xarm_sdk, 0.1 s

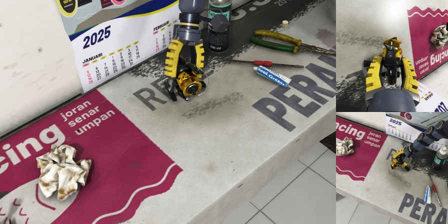R 550 75 69, 38 46 -80, 91 -4 40, 38. Camera 785 619 564, -23 -66 -72, -92 39 -6
arm.set_servo_cartesian([550.3, 74.7, 68.9, 153.3, -26.0, 99.9])
arm.set_gripper_position(362)

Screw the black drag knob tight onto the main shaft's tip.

arm.set_servo_cartesian([552.0, 72.4, 68.9, 153.3, -29.2, 99.9])
arm.set_gripper_position(328)
